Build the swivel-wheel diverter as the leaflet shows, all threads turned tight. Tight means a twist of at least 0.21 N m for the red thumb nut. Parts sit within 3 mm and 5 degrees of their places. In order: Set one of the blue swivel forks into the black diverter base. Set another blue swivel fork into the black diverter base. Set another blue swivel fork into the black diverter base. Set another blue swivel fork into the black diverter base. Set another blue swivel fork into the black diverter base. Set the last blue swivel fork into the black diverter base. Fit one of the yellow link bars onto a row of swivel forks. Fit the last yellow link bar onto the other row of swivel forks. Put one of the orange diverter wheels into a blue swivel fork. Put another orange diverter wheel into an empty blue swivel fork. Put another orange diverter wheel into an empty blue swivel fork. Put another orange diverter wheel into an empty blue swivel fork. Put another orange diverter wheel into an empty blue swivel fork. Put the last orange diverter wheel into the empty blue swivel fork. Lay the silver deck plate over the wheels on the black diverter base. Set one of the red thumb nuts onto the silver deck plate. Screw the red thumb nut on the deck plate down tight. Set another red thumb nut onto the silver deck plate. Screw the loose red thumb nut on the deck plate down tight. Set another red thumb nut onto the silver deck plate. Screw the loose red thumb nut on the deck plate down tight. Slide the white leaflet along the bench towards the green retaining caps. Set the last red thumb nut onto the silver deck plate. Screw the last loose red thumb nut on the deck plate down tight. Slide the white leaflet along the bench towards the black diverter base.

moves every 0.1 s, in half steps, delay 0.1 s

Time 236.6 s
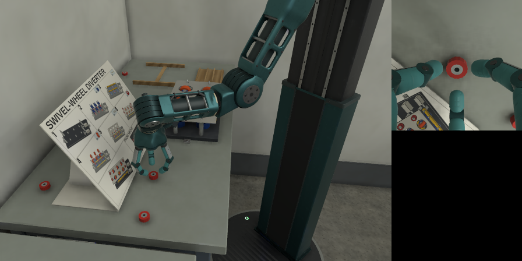C533 R470654423500600500523500403038t500473652i524514652m477513652e533593435

R500520500
hold
hold
hold
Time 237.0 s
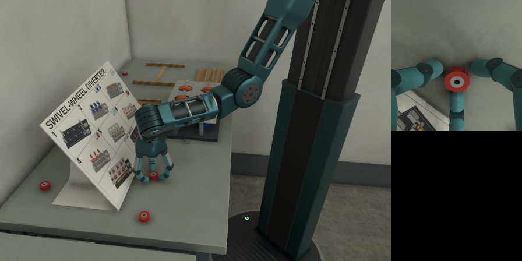C533 R470659423500600500523500403038t500473652i524514652m477513652e533593435

Rt500505500i496498500m504498500
hold
Rt500505500i496498500m504498500
Rt500505500i496498500m504498500
Ri496498500m504498500
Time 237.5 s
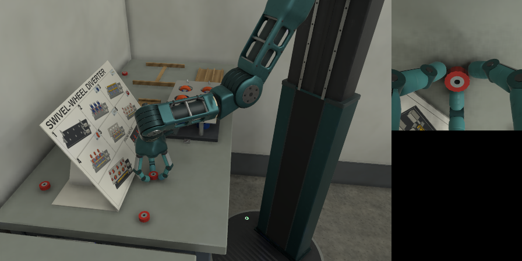C533 R470659423500600500523500403029t500478652i521512652m480511652e533593435

Rt500501500i499500500m501499500
Rt500505498i494497497m507496497
Rt500510495i488493493m513492493
Rt500514493i483490491m518490490
